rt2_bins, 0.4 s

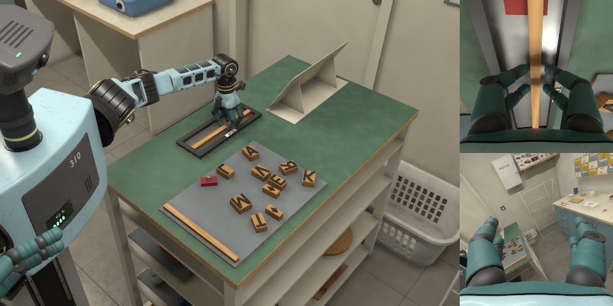R 369 -273 550, 66 75 -10, 68 -65 -34, 112, tips 19 -66 131, 19 66 131, -19 66 131, -19 -66 131. L 165 728 21, 7 -4 -100, 93 -36 7, 23, tips 18 20 130, 19 -19 130, -19 -18 130, -19 19 131. Base. Camera 659 -486 1032, -28 70 -66, 93 37 0

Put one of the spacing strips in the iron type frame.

0 127 128 128 128 128 128 0 128 128 128 128 128 128 128 128 128 128 128 128 130 113 132 124 111 130 201 128 128 128 128 128 128 128 126 128 128 128 128 128 128 128
